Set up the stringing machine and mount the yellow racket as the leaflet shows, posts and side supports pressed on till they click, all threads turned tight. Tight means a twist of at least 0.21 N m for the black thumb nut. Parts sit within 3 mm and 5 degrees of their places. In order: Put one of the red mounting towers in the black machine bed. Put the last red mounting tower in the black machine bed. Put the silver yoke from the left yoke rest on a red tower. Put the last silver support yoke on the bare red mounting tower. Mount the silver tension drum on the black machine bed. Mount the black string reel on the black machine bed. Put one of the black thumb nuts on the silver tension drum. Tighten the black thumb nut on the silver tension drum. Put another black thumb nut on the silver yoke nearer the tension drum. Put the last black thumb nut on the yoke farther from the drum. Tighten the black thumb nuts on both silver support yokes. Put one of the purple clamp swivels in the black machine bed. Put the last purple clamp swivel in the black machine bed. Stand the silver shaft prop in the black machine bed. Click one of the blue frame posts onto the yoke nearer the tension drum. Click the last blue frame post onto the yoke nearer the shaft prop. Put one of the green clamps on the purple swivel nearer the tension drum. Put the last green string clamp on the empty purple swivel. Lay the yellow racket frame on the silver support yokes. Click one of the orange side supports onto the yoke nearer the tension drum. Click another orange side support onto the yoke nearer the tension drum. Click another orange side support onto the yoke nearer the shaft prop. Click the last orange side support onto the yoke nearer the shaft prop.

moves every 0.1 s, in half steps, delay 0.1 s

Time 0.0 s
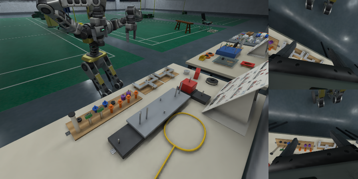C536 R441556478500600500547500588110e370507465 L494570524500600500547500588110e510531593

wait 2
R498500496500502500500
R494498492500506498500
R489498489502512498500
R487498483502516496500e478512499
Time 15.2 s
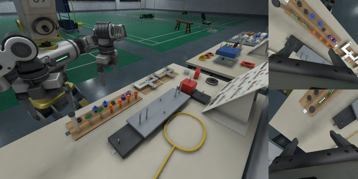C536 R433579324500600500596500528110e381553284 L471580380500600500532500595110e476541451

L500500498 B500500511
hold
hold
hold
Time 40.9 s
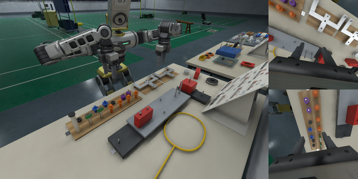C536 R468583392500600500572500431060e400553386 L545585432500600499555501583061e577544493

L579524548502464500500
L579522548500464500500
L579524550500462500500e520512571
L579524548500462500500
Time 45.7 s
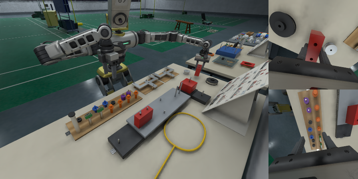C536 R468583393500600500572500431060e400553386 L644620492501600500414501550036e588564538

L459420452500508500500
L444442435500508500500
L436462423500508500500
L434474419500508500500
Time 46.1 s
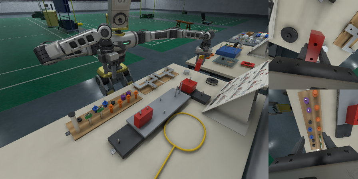C536 R468583392500600500572500431060e400553386 L634605481501600500417501556036e587557537

L432476420500508500500
L432478420500506500500
L432478420500508500500
L432476420500508502500
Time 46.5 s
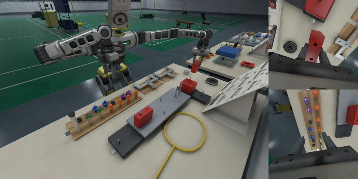C536 R468583392500600500572500431060e400553386 L616600460501600500421501561036e588555526

L432476420500508500500e495482440
L432478420500508500500e491480438
L432478420498508500500e488482433
L432476420498508500500e483482435
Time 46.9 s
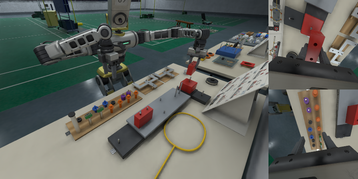C536 R468583392500600500572500431060e400553386 L603595445501600501424500565036e587552516

L432476420500508500500
L432478420500506500500
L432478420498506500500
L434480419498508500500
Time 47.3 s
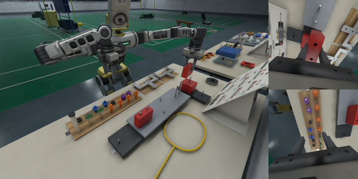C536 R468583392500600500572500431060e400553386 L588591426501600500428500569036e582548499

L434484419500508500500
L442502433500508500500
L462524456
L481530479498502498500
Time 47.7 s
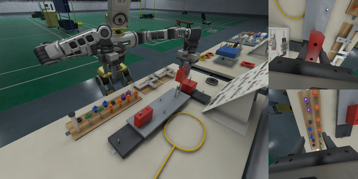C536 R468583392500600500572500431060e400553386 L574590411501600500432500573036e572547483

L494518492
L500504498500502500500
hold
hold
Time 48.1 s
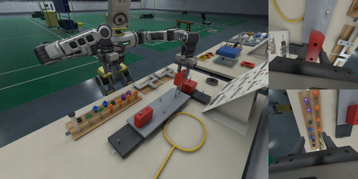C536 R468583392500600500572500431060e400553386 L573594409501600500433501574036e571549480

L500500502
L500502500
L502506500
L502508500500500502500
L500508500
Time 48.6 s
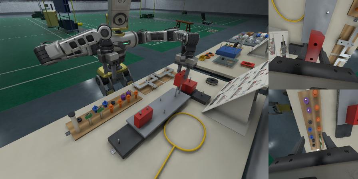C536 R468583392500600500572500431060e400553386 L573595409501600500433501574036e571550480

L500508500
L500508500
L500506500
L500506500
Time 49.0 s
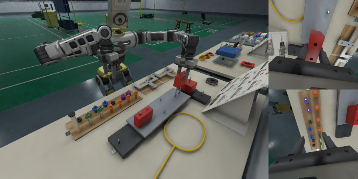C536 R468583392500600500572500431060e400553386 L573597409500600500433500574036e571551480

L500506500
L500508500
L500508500
L500506502
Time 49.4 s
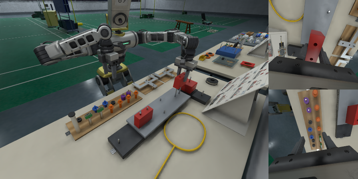C536 R468583392500600500572500431060e400553386 L573600409500600500433500574036e571552480

L498502502
hold
hold
L500516500
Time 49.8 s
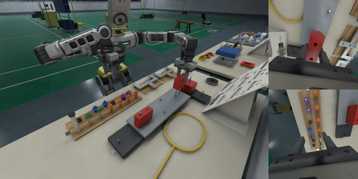C536 R468583392500600500572500431060e400553386 L573600409500600500433500574036e572552481

L500536500
L500546500
L500544500
L500544500
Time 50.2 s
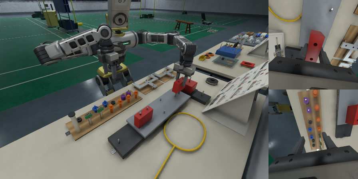C536 R468583392500600500572500431060e400553386 L573610409500600500433500574036e573557481

L500544500
L500540500
L500530502
L498516502
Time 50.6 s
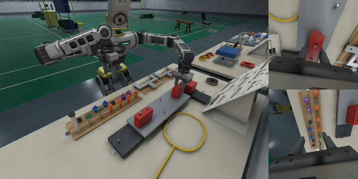C536 R468583392500600500572500431060e400553386 L573619409500600500433500574036e573561481

hold
L498502500
hold
L500498500
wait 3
L500500500500500500522
hold
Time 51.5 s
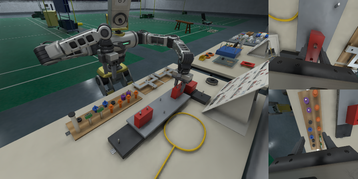C536 R468583392500600500572500431060e400553386 L573619409500600500433500574036e573562481

hold
hold
L500498500
L500480500
L500456500
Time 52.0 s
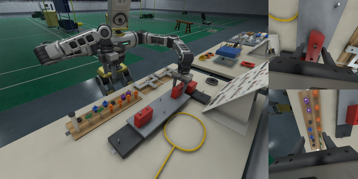C536 R468583392500600500572500431060e400553386 L573619409500600500433500574058e573561481

L498434504500502500500
L499424512500508500500
L500446544500522500500
L500482580500538500500
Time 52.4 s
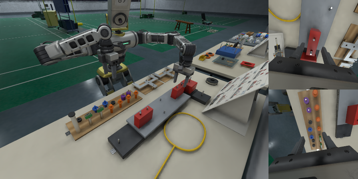C536 R468583392500600500572500431060e400553386 L573606410500600500435500576058e573555482

L501506600500546500500
L500516604500548500500
L497520602502548500500
L497520602502548502500
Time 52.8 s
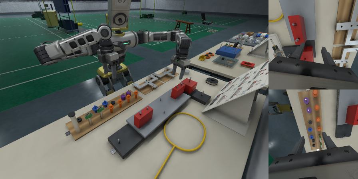C536 R468583392500600500572500431060e400553386 L573605433501600499467501594058e585556507

L497522602502548502500
L498522604502548500500
L498520604502548500500
L497520602502548502500
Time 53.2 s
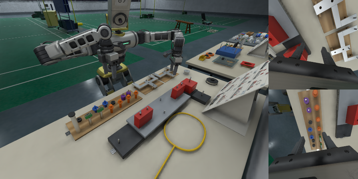C536 R468583392500600500572500431060e400553386 L573609453501600499498501600058e588558523

L497522602502548502500
L499522602502548502500
L499520602502546500500
L498520604502546500500
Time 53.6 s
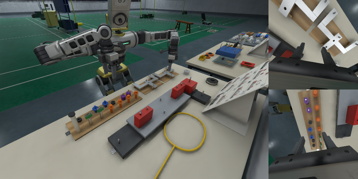C536 R468583392500600500572500431060e400553386 L572613475500600499534501594058e586562547

L497522602502548500500
L497524596502546502500
L498532574502536502500
L500536546500524500500
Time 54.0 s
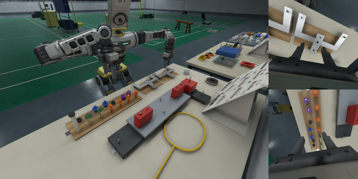C536 R468583393500600500572500431060e400553386 L572618498500600500565500576058e574564570

L501526522500512500500
hold
hold
hold
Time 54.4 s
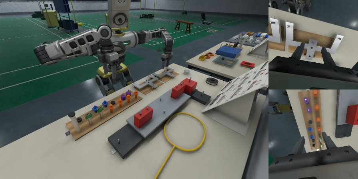C536 R468583392500600500572500431060e400553386 L572623504500600500573501568058e569564576

L500532500502500500500
L500564498502502498500
L500564498
L500546500
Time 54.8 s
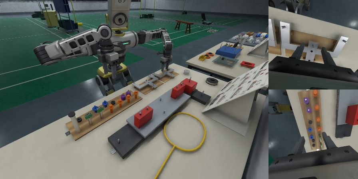C536 R468583392500600500572500431060e400553386 L572634504500600501574499567058e571565574

L500526500
hold
hold
hold
hold
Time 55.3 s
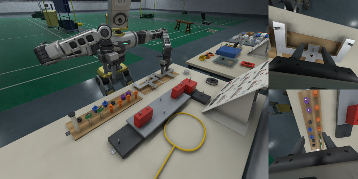C536 R468583392500600500572500431060e400553386 L572637504501600500574499567058e571565574

L500500500500500500460
L500500500500500500460
L500500500500500500460
L500500500500500500490
L500500500500500500490
L500498500500500500490
L500494500
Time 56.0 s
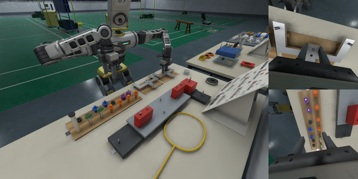C536 R468583392500600500572500431060e400553386 L572637504501600500574499567036e571565574

L500476500500498500500
L500456498500496500500
L500436492500486500500
L499426482500474500500
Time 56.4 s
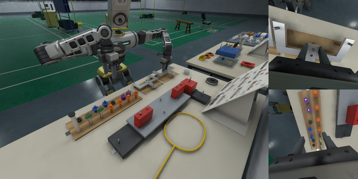C536 R468583393500600500572500431060e400553386 L572628503500600501570499571036e571565574

L496426462500468500500
L495434440500466500500
Re502500500 L494450422500466500500e552484417
L493464410500466498500
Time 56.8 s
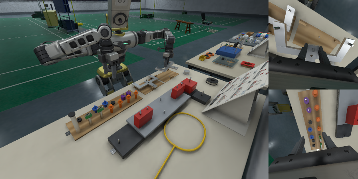C536 R468583393500600500572500431060e400553386 L571615493500600501552499585036e576564567

L493472406498464498500
L491476406498464500500
L493476406498466500500
L493476406498466500500
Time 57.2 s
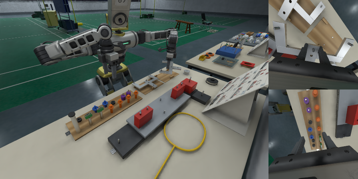C536 R468583393500600500572500431060e400553386 L569609473500600501527499596036e586560545

L493476406498466498500e507478405
L493476406500466498500e501476408
L491476406500464500500e493480406
L491476408498464500500
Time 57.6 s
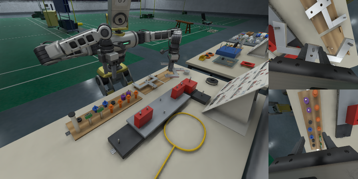C536 R468583392500600500572500431060e400553386 L567604452500600502500498600036e588556523

L493476408498466498500
L493476406498466498500
L493476406500466498500
L493476408500466498500
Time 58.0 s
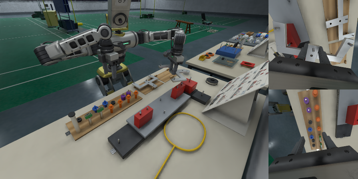C536 R468583392500600500572500431060e400553386 L565600431500600501473499596036e583553502

L493476408498464498500
L495480408498464498500
L495496408498466500500
L496514416500468500500
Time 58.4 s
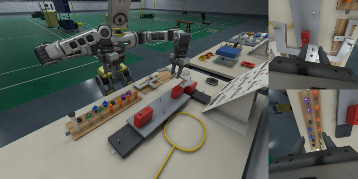C536 R468583392500600500572500431060e400553386 L564595410500600501447499585036e573550483

L497532444500474498500
L501542474498480498500
L504532494
L502514500500498500500
